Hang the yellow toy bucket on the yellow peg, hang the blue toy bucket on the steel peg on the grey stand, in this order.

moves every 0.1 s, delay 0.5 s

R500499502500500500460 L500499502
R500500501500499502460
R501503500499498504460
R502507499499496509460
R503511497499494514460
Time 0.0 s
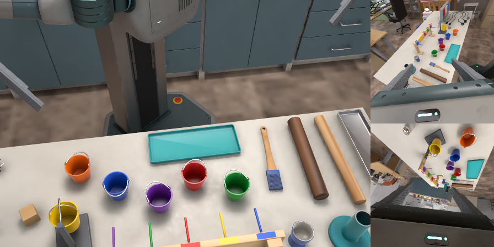C552 R421639356571560462537515592128e332630450 L593632414440561449438504578128e627640518

R503514496499493518478
R504515495498492520500
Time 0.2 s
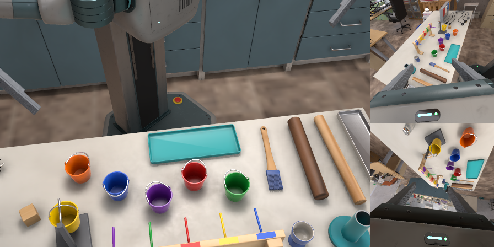C552 R421639356571560462537515592088e332630449 L593632414440561449438504578128e627640518

R503516495498491521500
R503517495498491521500
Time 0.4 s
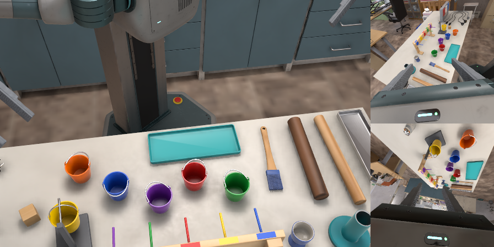C552 R421641355568564464533518593033e332628448 L593632414440561449437504578128e627640518

R503518495498491521500
R503518494498491521500
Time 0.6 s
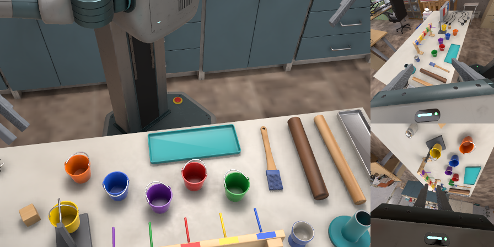C552 R422643355564569466528521594026e333625444 L593632414440561449437504578128e627640518

R503519494498491521500e514486466
R503519493498492520500
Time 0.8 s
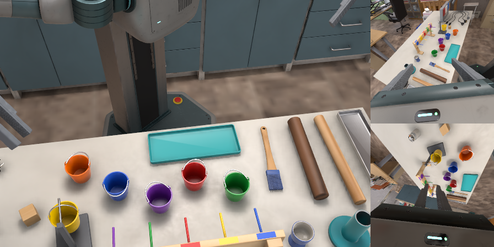C552 R422646354556576468521525595026e335620440 L593632414440561449437504578128e627640518

R503521492498492520500
R503523491498492520500
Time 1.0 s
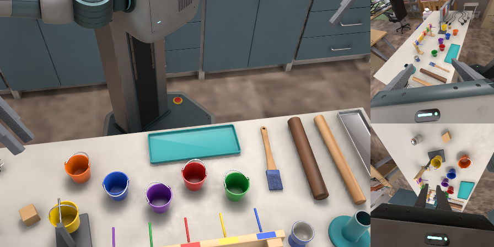C552 R423649352548582470512528595026e337617435 L593632414440561449437504578128e627640518

R503529490498491520500
R503535489498492520500
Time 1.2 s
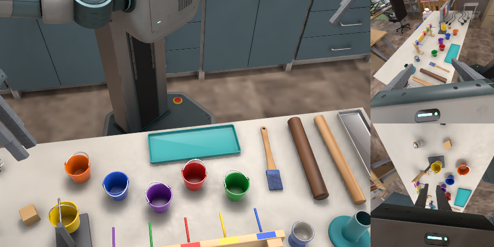C552 R424654351536589471501530595026e339614430 L593632414440561449437504578128e627640518

R503536488499494516500
R503533490499496509500
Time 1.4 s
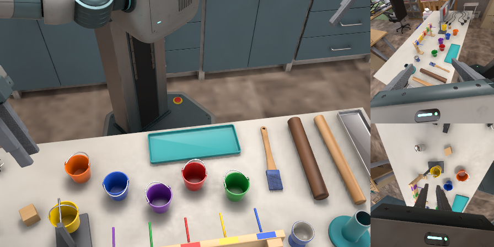C552 R424657349527592472493531595026e342612424 L593632414440561449437504578128e627640518

R502526493499498504500
R501518496
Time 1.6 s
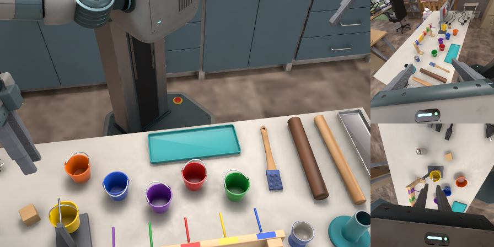C552 R425663347517595472484531594026e345611418 L593632414440561449437504578128e627640518

R501510498
R501505499
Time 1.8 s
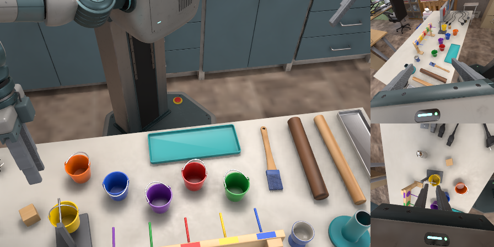C552 R425668345510595472479530593026e348611412 L593632414440561449437504578128e627640518

hold
R500500501
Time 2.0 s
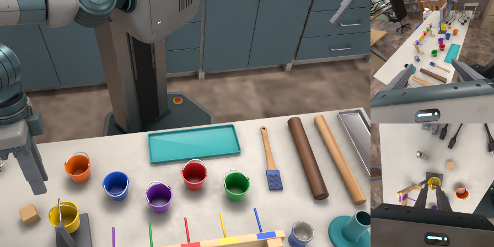C552 R426673343508596472476529593026e349611409 L593632414440561449437504578128e627640518

hold
hold
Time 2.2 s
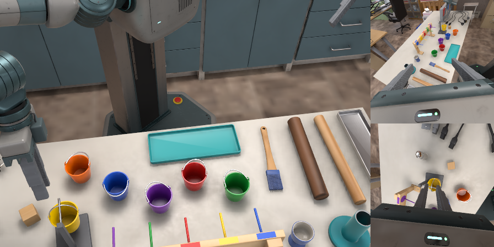C552 R426676343507596472476529592026e349612408 L593632414440561449437504578128e627640518

hold
hold
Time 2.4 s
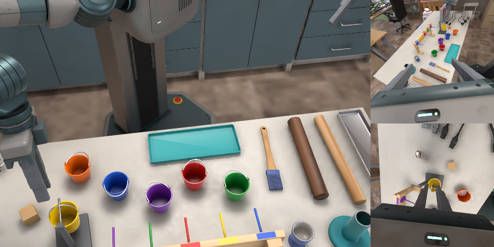C552 R426676342507596472476529592026e349612408 L593632414440561449437504578128e627640518

R500498502
R500497503
hold
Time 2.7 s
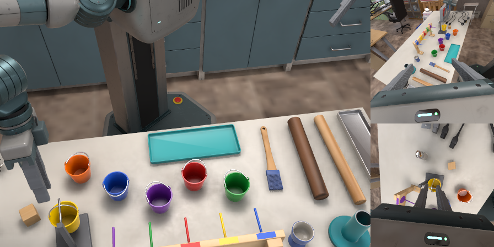C552 R426676342507596472476529592026e349612408 L593632414440561449437504578128e627640518

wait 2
R500500501
R500505499500499500500
R501512497
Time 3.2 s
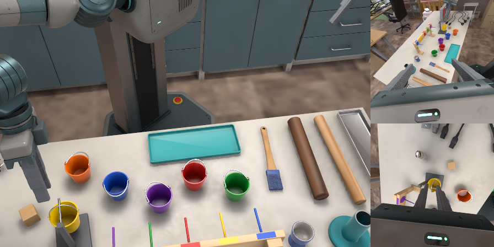C552 R426676343507596472476529592026e349612409 L593632414440561449437504578128e627640518

R501518495500498500500
R501521494
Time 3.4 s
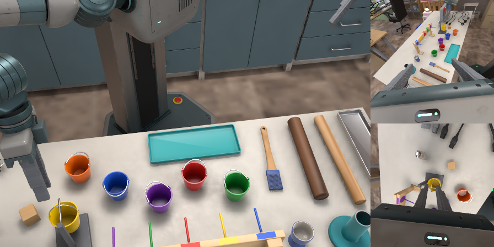C552 R426676343507596472476529592026e349612409 L593632414440561449437504578128e627640518

R501521494
R501519495
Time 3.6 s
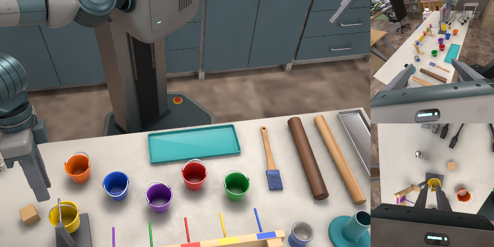C552 R426677342508596472475529592026e349612408 L593632414440561449437504578128e627640518

R502516496
R501513498
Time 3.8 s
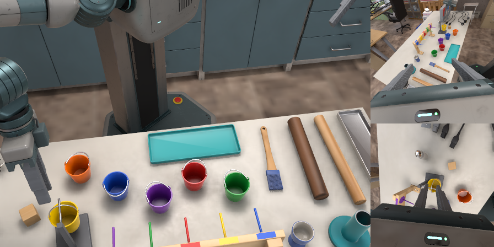C552 R426680342508596472475529592026e350612408 L593632414440561449437504578128e627640518

R501507499
hold
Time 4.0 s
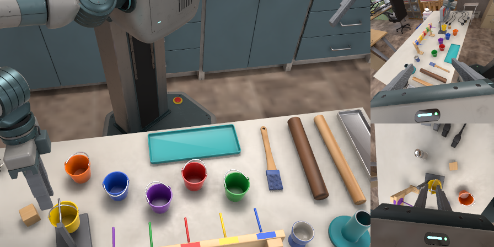C552 R426685340508596472474529592026e350613406 L593632414440561449437504578128e627640518

R500500501
R500499502500500500474e501504497
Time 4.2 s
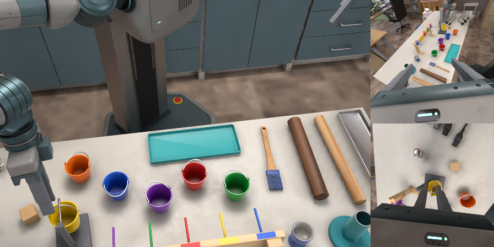C552 R427688339508596472474529592026e351614405 L593632414440561449437504578128e627640518

Re501504497
hold
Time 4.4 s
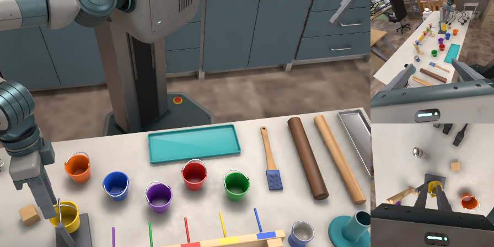C552 R427689339508596472474529592026e351614405 L593632414440561449437504578128e627640518

hold
hold
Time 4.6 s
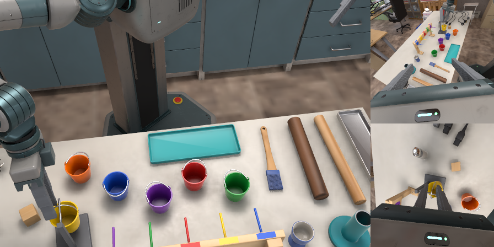C552 R427689339508596472474529592026e351614405 L593632414440561449437504578128e627640518

hold
R500499501
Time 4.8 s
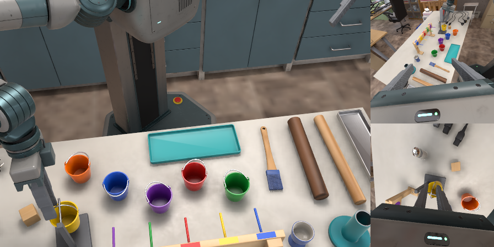C552 R427689339508596472474529592026e351615405 L593632414440561449437504578128e627640518

hold
hold
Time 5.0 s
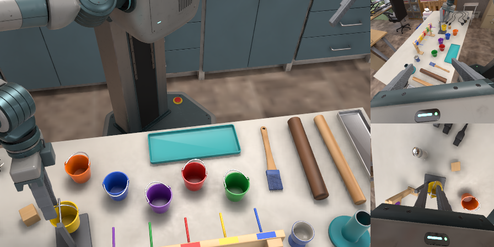C552 R427689339508596472474529592008e351615405 L593632414440561449437504578128e627640518

hold
hold
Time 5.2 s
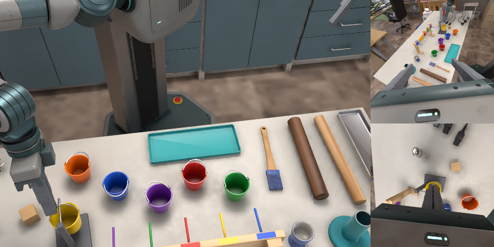C552 R427689339508596472474529592002e351615405 L593632414440561449437504578128e627640518

R500492502
R499486504
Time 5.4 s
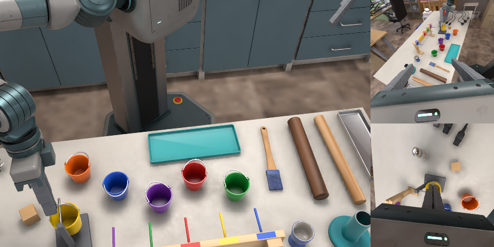C552 R427689339508596472474529592002e351615405 L593632414440561449437504578128e627640518

R496484513
R494486525
R492487540
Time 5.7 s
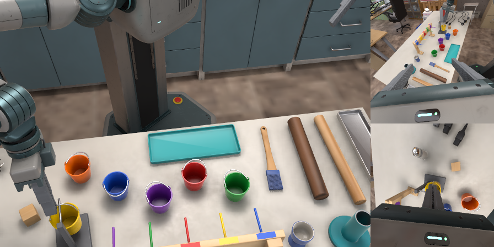C552 R427689339508596472474529592002e351615405 L593632414440561449437504578128e627640518

R495486547e488486530
R514487541500499500500e497497507
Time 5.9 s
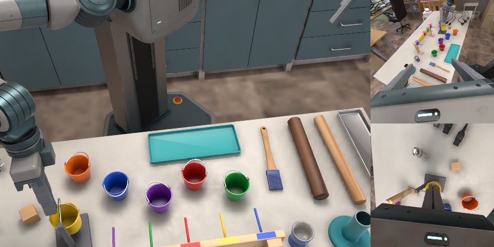C552 R427687339508596472474529592002e351615405 L593632414440561449437504578128e627640518

R538488527500498500500
R557491512
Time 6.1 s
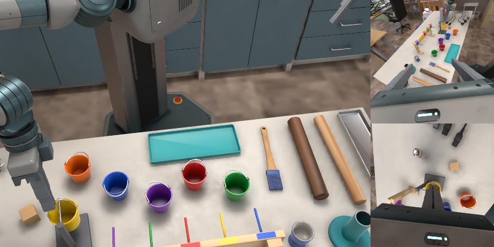C552 R426685342508596472474529592002e349613408 L593632414440561449437504578128e627640518

R565493501500498500500
R560495497500498499500
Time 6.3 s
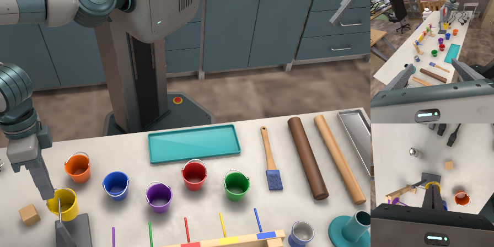C552 R425682352508595471474530592002e347609414 L593632414440561449438504578128e627640518

R553496497499498499500
R547496498
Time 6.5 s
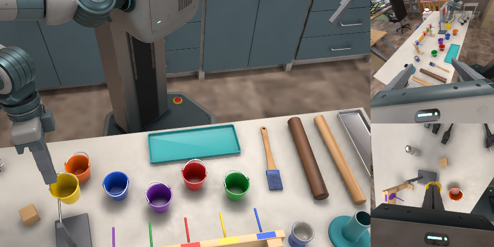C552 R429681356508595471473530591002e348610412 L593632415440561449437504578128e627640518

R548497497499499499500e565580440
R552497496499499500500e574566445 L500499502
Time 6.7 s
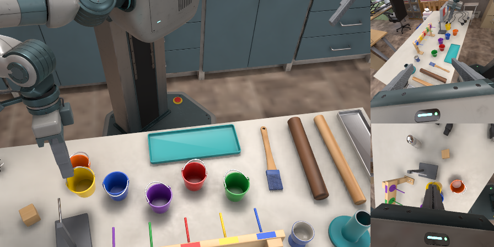C552 R443679356508595471471530591002e354617400 L593633414440561449437504578128e626640518

R559498495499498500500e578544452
R565498496e576520459
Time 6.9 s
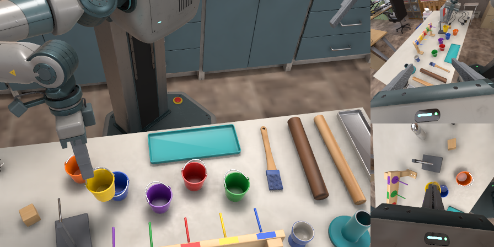C552 R450679355509595471471530591002e361627388 L593633414440561449438504578128e627640518

R568499496498498500500e573506466
R569500496498498500500e567494472
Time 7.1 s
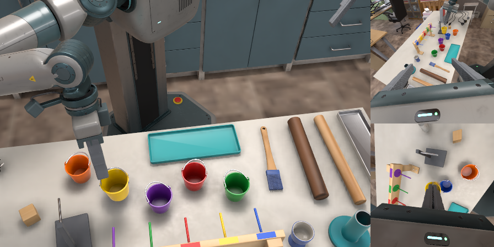C552 R458678355510595471471530591002e371641378 L593632414440561449437504578128e627640518

R568501495498497499500e560486478
R568502494e558479483
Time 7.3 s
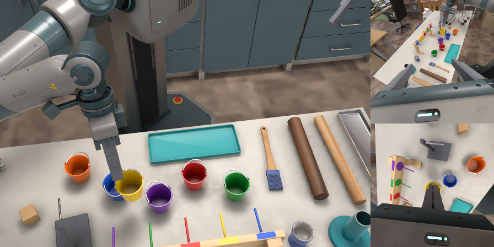C552 R471679353510595471469530590002e384650369 L593632414440561449437504578128e627640518

R561504491499500499500e552482487
R551506486499502499500e544491491
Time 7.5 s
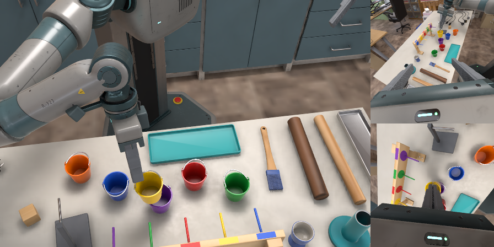C552 R483679353510595471468531590002e397651363 L593632414440561449437504578128e627640518

R535508483499504499500e533500495
R520507482499505498500e520504498
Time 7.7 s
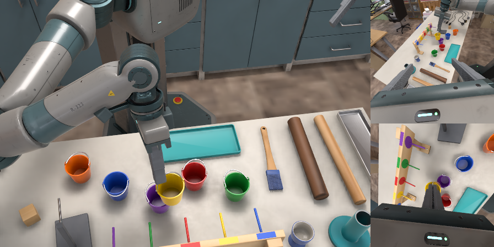C552 R495679352510595470467531589002e409650359 L593632414440561449437504578128e627640518

R508506486500505499500e508504499
R502504491
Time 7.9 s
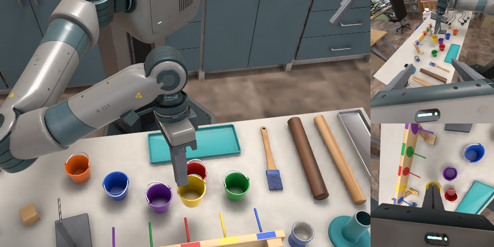C552 R505680350510595470467532589002e418646356 L593632414440561449437504578128e627639518

R500501496500502499500
hold
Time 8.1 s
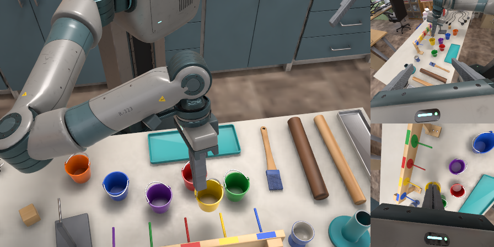C552 R511681348509595469469532589002e425645355 L593633414440561449437504578128e627640518

hold
hold
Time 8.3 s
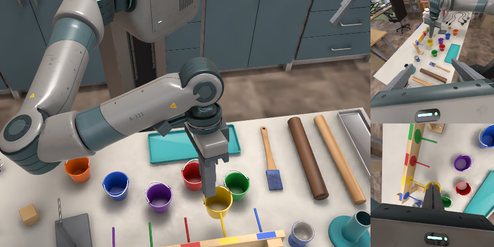C552 R513682345509595469472532590002e427646355 L593632414440561449437504578128e627640518

R499501495499502500500
R500502487499504500500
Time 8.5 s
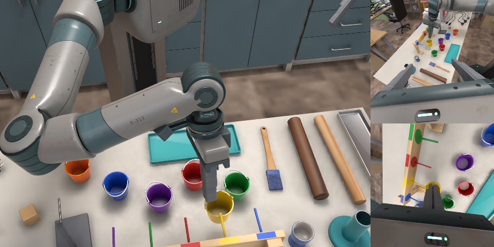C552 R513683344509595469473532591002e427646355 L593632414440561449437504578128e627640518

R500504478499505500500
R501504473499506500500
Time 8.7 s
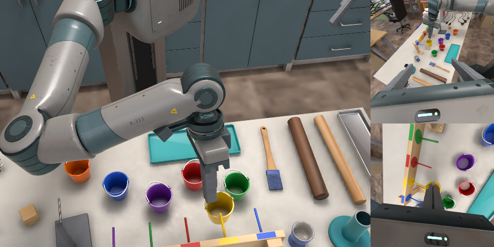C552 R513683343509595469474532591002e427646355 L593632414440561449437504578128e627640518

R502504474500505500500
R502504478499504500500
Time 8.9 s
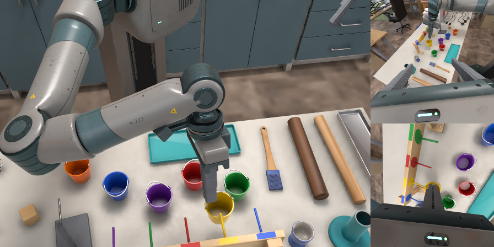C552 R513683343509595469474533591002e427646355 L593632414440561449437504578128e627640518

R501506486
R500508493
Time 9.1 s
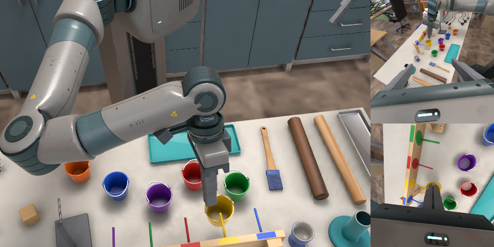C552 R513684338508594468477533592002e427646355 L593632414440561449437504578128e627640518

R500508498
R500507500500500499520
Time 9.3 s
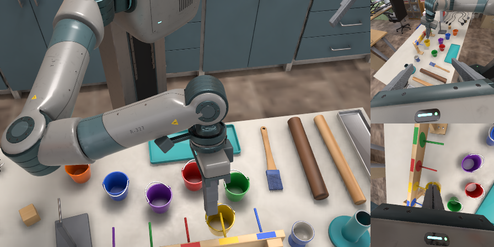C552 R513685334507594468480533592002e428647355 L593632414440561449437504578128e627640518

R500505501
hold
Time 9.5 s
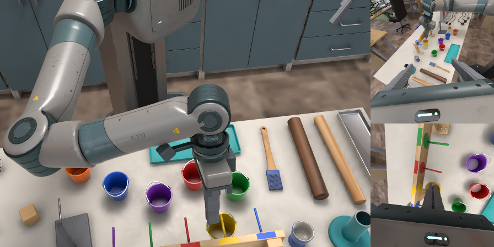C552 R514686331506594468481533593002e428647355 L593632414440561449437504578128e627640518

hold
hold
